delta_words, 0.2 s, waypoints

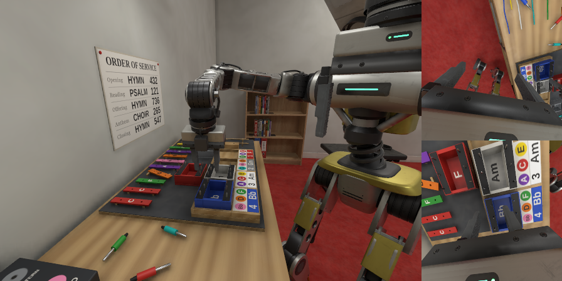R -18 229 504, 3 98 20, 98 0 -18, 48. L 205 66 228, 0 100 0, -74 0 67, 110. Base. Camera 351, -1 29 96, 100 3 0

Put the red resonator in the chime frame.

R left 60 down 10 away 80 tipnear 7 tipleft 1 close 10 L right 0 tipaway 0 B500500500
